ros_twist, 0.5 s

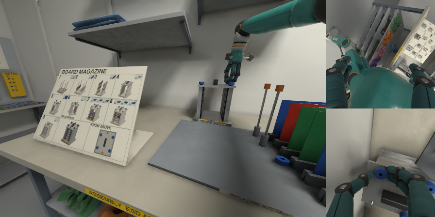R 347 -767 213, 16 -9 -98, -62 77 -17, 31, tips 0 -25 146, 12 23 146, -12 23 146. L 94 363 85, 40 -71 -58, 61 -27 75, 126, tips 0 75 145, 12 -74 147, -12 -74 147. Base. Head -46 16. Camera 173 -67 230, 67 -69 -28, -72 -70 0

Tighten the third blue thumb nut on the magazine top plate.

right_twist: {linear: {x: -0.001, y: -0.001, z: 0.000}, angular: {x: 0.03, y: -0.01, z: -0.14}}
right_gripper: {position: 0.020}
right_thumb: {thumb_x: 0.000, thumb_y: 0.009, thumb_z: -0.001}
right_index: {index_x: 0.000, index_y: -0.014, index_z: 0.000}
right_middle: {middle_x: 0.000, middle_y: -0.012, middle_z: 0.000}
left_twist: {linear: {x: 0.000, y: 0.000, z: 0.000}, angular: {x: 0.00, y: 0.00, z: 0.00}}
left_gripper: {position: 0.126}
left_thumb: {thumb_x: 0.000, thumb_y: 0.000, thumb_z: 0.000}
left_index: {index_x: 0.000, index_y: 0.000, index_z: 0.000}
left_middle: {middle_x: 0.000, middle_y: 0.000, middle_z: 0.000}
cmd_vel: {linear: {x: 0.000, y: 0.000}, angular: {z: 0.000}}
head: {pan: 0.00, tilt: 0.00}
